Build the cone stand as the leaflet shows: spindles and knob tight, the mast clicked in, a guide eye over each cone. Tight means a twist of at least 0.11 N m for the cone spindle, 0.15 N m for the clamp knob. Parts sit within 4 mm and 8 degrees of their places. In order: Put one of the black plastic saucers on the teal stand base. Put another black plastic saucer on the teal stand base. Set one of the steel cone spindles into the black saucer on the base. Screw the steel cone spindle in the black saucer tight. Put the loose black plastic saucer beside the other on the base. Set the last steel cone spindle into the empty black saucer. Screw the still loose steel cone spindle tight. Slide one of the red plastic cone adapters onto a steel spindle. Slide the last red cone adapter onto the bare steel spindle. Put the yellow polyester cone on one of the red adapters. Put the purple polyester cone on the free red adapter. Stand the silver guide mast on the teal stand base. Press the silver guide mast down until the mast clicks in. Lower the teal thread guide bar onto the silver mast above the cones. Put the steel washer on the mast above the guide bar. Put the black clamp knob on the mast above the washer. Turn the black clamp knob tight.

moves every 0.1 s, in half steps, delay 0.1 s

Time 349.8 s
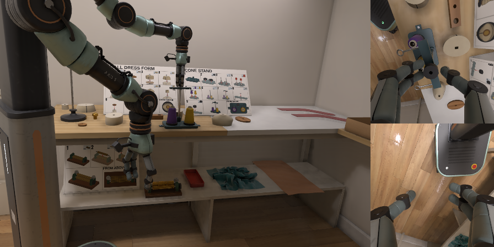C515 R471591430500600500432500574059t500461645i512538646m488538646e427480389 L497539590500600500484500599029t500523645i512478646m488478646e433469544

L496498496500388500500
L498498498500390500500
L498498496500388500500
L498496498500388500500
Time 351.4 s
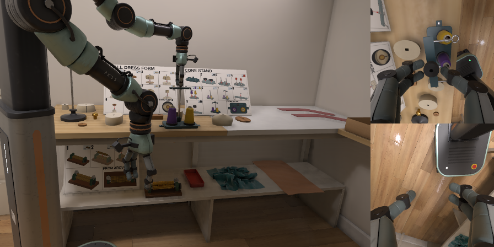C515 R471591430500600500432500574059t500461645i512538646m488538646e427480389 L497539589500600500532500405029t500524645i512478646m488478646e433469543

L500498500500388500500t500496499i500502500m500502500
L500496500500388500500t500499500i500499500m500499500
L498496500500390500500i500500501m500501500
L498498502500392500500
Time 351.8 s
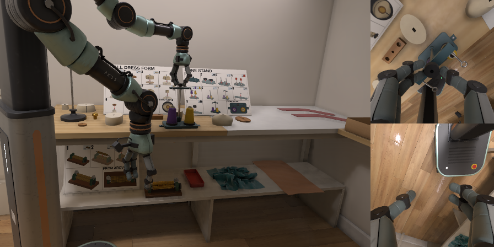C515 R471591430500600500432500574059t500461645i512538646m488538646e427480389 L498539589500600500592500460026t500522645i512478646m488478646e434469543

L498500502500388500500
L496498500500396500500t500496500i500505500m500503500
L496498500500438500500t500495500i500506499m500504500
L498498500500476500500i500506499m500504500
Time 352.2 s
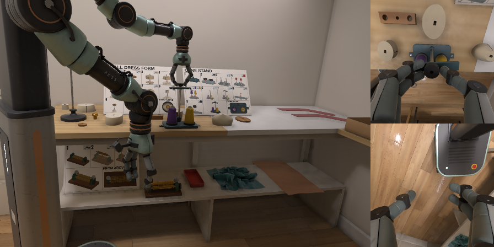C515 R471591430500600500432500574059t500461645i512538646m488538646e427480389 L497539590500600500594500534024t500521645i512480647m488480646e433469544

Lt500501500i500506500m500504500
Lt500499500i500501500m500499500
Lt500495498i500503499m500502499
Lt500489496i500505497m500505498
Lt500487495i500507497m500508497
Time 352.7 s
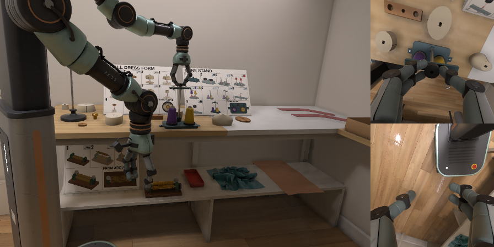C515 R471591430500600500432500574059t500461645i512538646m488538646e427480389 L497539590500600500592500539020t500519646i512484647m488481646e434468544

L498498498500508500500
L496498498500546500500t500490497
L496498496502586500500i500507498
L496498496502604500500m500507498
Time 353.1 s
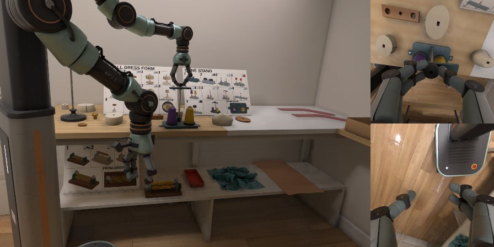C515 R472591430500600500432500574059t500461645i512538646m488538646e427480389 L498539590500600500599500516018t500518645i512484646m488482646e434469543

L496498496500610500500t500489496
L496498496500610500500
L496498496500610500500
L494498496500610500500
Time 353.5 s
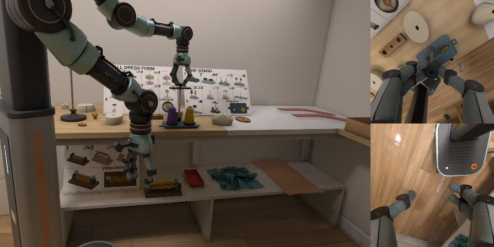C515 R472591430500600500432500574059t500461645i512538646m488538646e427480389 L498539590500600501579500439018t500518645i512484646m488483646e433469543

L494498496500612500500
L494498498500610502500
L494498498500608502500
L492498498500610500500
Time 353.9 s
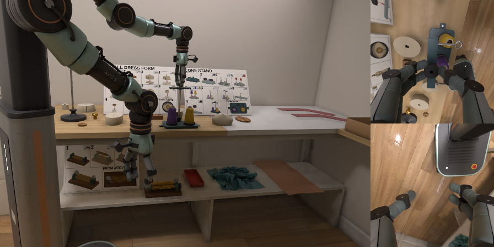C515 R472591430500600500432500574059t500461645i512538646m488538646e427480389 L498539589500600500508500400018t500518645i512484646m488482646e433469543

L492498498500612500500
L492498500500612500500
L492498500500610500500
L494498502500608500500
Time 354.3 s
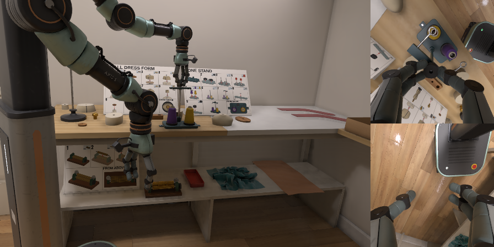C515 R472591430500600500432500574059t500461645i512538646m488538646e427480389 L497539589501600500432501427018t500517645i512484646m488482646e433470542

L494498502500608502500
L494498502500610502500
L496498502500610500500
L496498502500610500500
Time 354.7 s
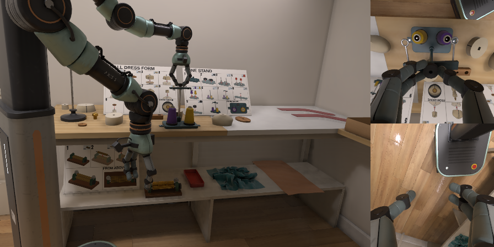C515 R472591430500600500432500574059t500461645i512538646m488538646e427480389 L497539589500600500400500500018t500517645i512483647m488482646e433470543

L496498502500610500500
L496498502500610500500
L498498502500610500500
L498498502500612500500
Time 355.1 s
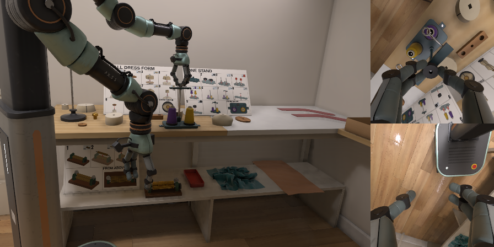C515 R472591430500600500432500574059t500461645i512538646m488538646e427480389 L497539590500600500433500574018t500517645i512483647m488481646e433469544

L498498500500608500500
L498498500500608500500
L498498498500610500500
L498498498500608500500
